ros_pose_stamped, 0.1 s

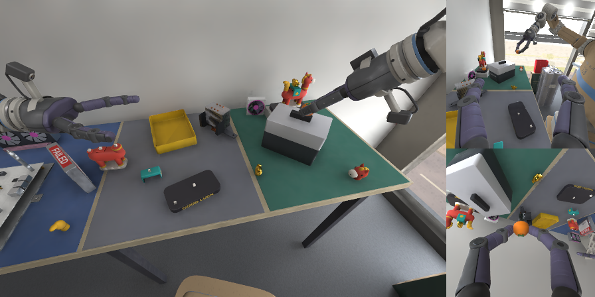R 477 -112 246, 42 49 -77, -76 65 0, 21, tips 0 -18 145, 0 19 146. L 352 256 264, 28 -96 -7, -95 -29 12, 126, tips 0 75 146, 0 -74 147. Base. Camera 113 16 453, 69 13 -71, 18 -98 0
right_pose: {position: {x: 0.4767, y: -0.1119, z: 0.2458}, orientation: {x: -0.394, y: 0.854, z: 0.142, w: 0.309}}
right_gripper: {position: 0.0212}
right_thumb: {thumb_x: 0.0000, thumb_y: -0.0184, thumb_z: 0.1454}
right_index: {index_x: 0.0000, index_y: 0.0194, index_z: 0.1462}
left_pose: {position: {x: 0.3521, y: 0.2564, z: 0.2644}, orientation: {x: 0.611, y: -0.402, z: 0.522, w: 0.439}}
left_gripper: {position: 0.1261}
left_thumb: {thumb_x: 0.0000, thumb_y: 0.0746, thumb_z: 0.1460}
left_index: {index_x: 0.0000, index_y: -0.0741, index_z: 0.1465}
base: {forward: 0.0000, left: 0.0000, turn_left: 0.000}

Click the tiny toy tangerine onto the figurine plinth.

right_pose: {position: {x: 0.4524, y: -0.0685, z: 0.2365}, orientation: {x: -0.428, y: 0.838, z: 0.154, w: 0.302}}
right_gripper: {position: 0.0064}
right_thumb: {thumb_x: 0.0000, thumb_y: 0.0059, thumb_z: 0.1338}
right_index: {index_x: 0.0000, index_y: -0.0165, index_z: 0.1275}
left_pose: {position: {x: 0.3519, y: 0.2566, z: 0.2646}, orientation: {x: 0.611, y: -0.402, z: 0.522, w: 0.439}}
base: {forward: 0.0002, left: 0.0000, turn_left: 0.000}
